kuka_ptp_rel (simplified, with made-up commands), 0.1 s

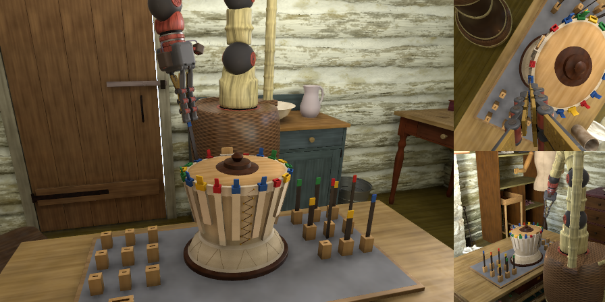R joints 52 0 31 101 15 48 8, 375 -355 382, 16 11 -98, 92 33 18, 2. Torso joints 410. Base. Camera 1141 -642 551, -84 44 -32, 47 88 0

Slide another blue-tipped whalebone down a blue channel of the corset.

PTP_REL {A1 -0.35, A2 0.97, A3 0.99, A4 0.01, A5 0.60, A6 -1.98, A7 -0.47}
GRIP(0.0)
